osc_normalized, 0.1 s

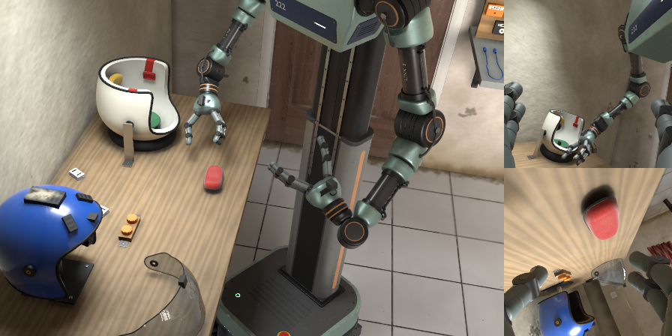R 188 -286 108, 57 55 -61, -45 83 33, 83, tips 0 -51 145, 12 50 147, -12 50 147. L 252 156 345, -3 -88 47, -97 14 21, 126, tips 0 75 145, 12 -74 147, -12 -74 147. Base. Camera 1266 989 1321, -56 -55 -62, -73 68 7

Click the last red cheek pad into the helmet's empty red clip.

[0.001, 0.068, -0.049, -0.116, -0.006, 0.093, -0.33, 0.000, 0.000, 0.000, 0.000, 0.000, 0.000, 0.000, 0.000, 0.000, 0.000, 0.000, 0.000, 0.000, 0.000, 0.000, -1.00, 0.000, 0.000, 0.000, 0.000, 0.000, 0.000, 0.000, 0.000, 0.000, 0.000, 0.000, 0.000]
